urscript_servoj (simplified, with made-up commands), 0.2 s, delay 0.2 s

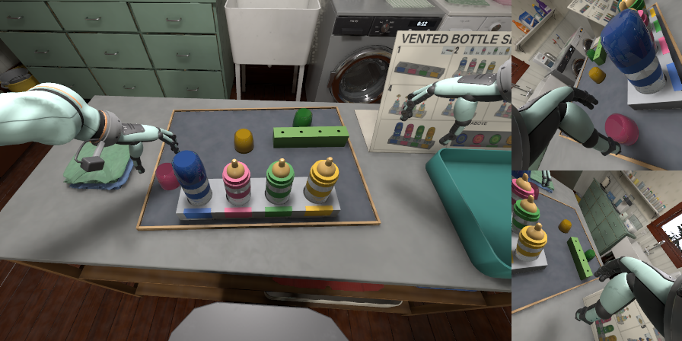R joints 63 95 -39 119 118 -70 29, 470 -282 214, 0 0 -100, 82 57 0, 63, tips 12 2 104, 18 77 105, 3 77 105. L joints 86 93 -86 123 100 -40 18, 458 250 102, 0 0 -100, -72 69 0, 73, tips 13 4 104, 18 -82 105, 4 -82 105. Torso joints 219. Base. Head 3 45. Camera 153 5 492, 59 4 -81, 6 -100 -1
right: servoj([1.0935, 1.6596, -0.6781, 2.0709, 2.0510, -1.2156, 0.4991])
right: rq_move(56)
right: set_thumb([0.012, 0.002, 0.104])
right: set_index([0.018, 0.077, 0.105])
right: set_middle([0.003, 0.077, 0.105])
left: servoj([1.4950, 1.6268, -1.5037, 2.1551, 1.7429, -0.7044, 0.3097])
left: rq_move(23)
left: set_thumb([0.013, 0.004, 0.104])
left: set_index([0.018, -0.082, 0.105])
left: set_middle([0.004, -0.082, 0.105])
set_torso([0.219])
set_base([0.000, 0.000, 0.0000])
set_head([0.0601, 0.7851])

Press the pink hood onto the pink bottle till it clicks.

right: servoj([1.0918, 1.6583, -0.6792, 2.0709, 2.0487, -1.2142, 0.4988])
right: rq_move(57)
right: set_thumb([0.011, 0.001, 0.104])
right: set_index([0.018, 0.076, 0.105])
right: set_middle([0.003, 0.078, 0.105])
left: servoj([1.4898, 1.6025, -1.5559, 2.1680, 1.5687, -0.6681, 0.4729])
set_base([0.000, 0.000, 0.0003])
